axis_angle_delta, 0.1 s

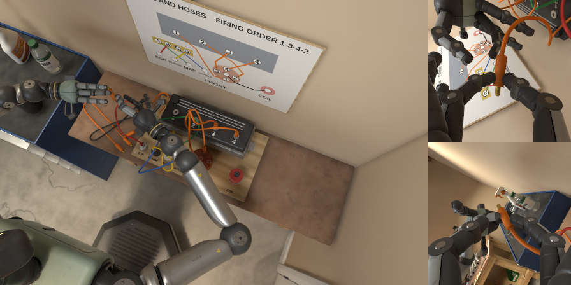R 605 55 361, 37 93 4, 49 -15 -86, 26, tips 0 -23 145, 23 103 129, 0 21 147, -23 103 129. L 607 125 350, 42 -89 -18, 40 36 -84, 7, tips 0 13 144, 23 -78 145, 0 -12 146, -23 -77 145. Base. Camera 308 -400 1309, 27 11 -96, 38 -93 0

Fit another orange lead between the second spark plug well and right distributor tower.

right position: 0.3 0.9 -0.3; rotation: -0.31 -0.60 0.74 6.8; gripper: 2.6; thumb: 0.0 0.0 0.0; index: 0.0 0.1 0.0; middle: 0.0 0.0 -0.1; ring: 0.0 0.0 0.0
left position: -0.1 0.0 0.0; rotation: 0.01 0.88 -0.48 0.1; gripper: 0.0; thumb: 0.0 -1.2 -0.5; index: 0.0 0.0 0.0; middle: 0.0 2.0 -0.9; ring: 0.0 0.0 0.0
base: 0.0 0.0 0.0
